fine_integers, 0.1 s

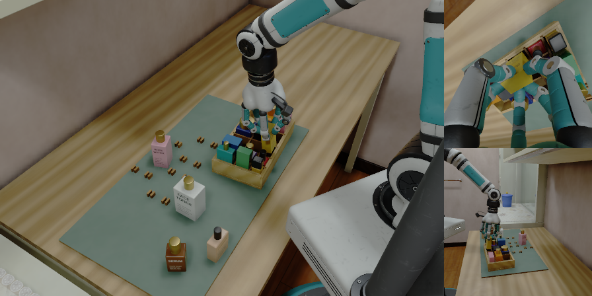R 427 107 895, -6 -16 -99, 77 62 -15, 20, tips 0 -19 145, 24 -8 146, 8 15 144, -8 15 144, -26 -8 146. Base. Camera -215 538 1545, 66 -31 -69, -42 -91 1
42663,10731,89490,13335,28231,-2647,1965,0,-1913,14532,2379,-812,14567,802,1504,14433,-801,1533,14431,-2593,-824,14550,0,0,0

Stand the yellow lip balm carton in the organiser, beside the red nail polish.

42647,10639,89214,13462,28180,-2668,464,0,512,12920,-1121,388,12067,882,-1591,12718,-1001,-1367,12931,905,370,12147,-23,12,1
